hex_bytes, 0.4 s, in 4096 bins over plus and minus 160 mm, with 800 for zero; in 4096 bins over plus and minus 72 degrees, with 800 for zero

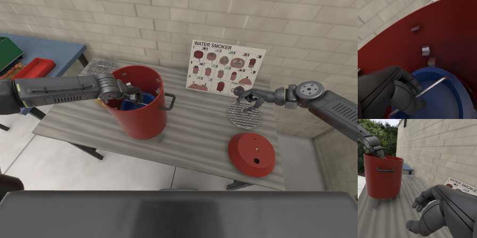R 258 474 343, -55 82 -17, -56 -21 80, 25, tips 13 20 104, 20 58 106, 6 58 105, -9 34 56, -18 33 50. L -180 525 397, 12 99 -12, -23 -9 -97, 14, tips 13 -26 105, 18 -54 106, 4 -52 105, -11 -53 102, -23 -55 92. Base. Head 0 59. Camera 754, 0 86 51, 100 0 0

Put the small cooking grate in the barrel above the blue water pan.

71D80080F7E77CA8586867FE75D8008008AD8008008A480080080080080080080081E81C6EA800800800A8480085B8008007A68018017AA7FF7FF7A38037FE7A5800800800800800800
